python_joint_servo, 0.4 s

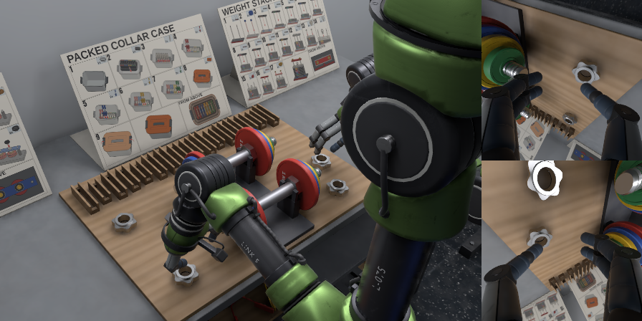R joints 5 0 112 -16 -99 -85, 515 -235 94, 32 37 -87, 10 90 42, 55, tips 0 -37 145, 12 35 147, -12 36 147. L joints 3 -8 121 -17 -101 -84, 455 215 94, 29 -38 -88, -8 90 -42, 56, tips 0 37 145, 12 -36 147, -12 -36 147. Torso joints 650. Base. Camera -105 629 870, 57 -53 -62, -66 -75 4
right.servo_j([0.090, 0.004, 1.950, -0.286, -1.731, -1.477])
right.gripper.move(0.055)
right.move_thumb(0.000, -0.037, 0.145)
right.move_index(0.012, 0.035, 0.147)
right.move_middle(-0.012, 0.036, 0.147)
left.servo_j([0.048, -0.144, 2.103, -0.291, -1.757, -1.469])
left.gripper.move(0.056)
left.move_thumb(0.000, 0.037, 0.145)
left.move_index(0.012, -0.036, 0.147)
left.move_middle(-0.012, -0.036, 0.147)
torso.move(0.650)
base.move(0.000, 0.000, 0.000)

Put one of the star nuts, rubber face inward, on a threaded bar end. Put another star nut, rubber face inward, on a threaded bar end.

right.servo_j([-0.063, 0.147, 1.722, -0.653, -1.652, -1.901])
right.gripper.move(0.056)
right.move_index(0.012, 0.036, 0.147)
left.servo_j([-0.139, -0.039, 1.941, -0.670, -1.713, -1.879])
left.gripper.move(0.055)
left.move_index(0.012, -0.037, 0.147)
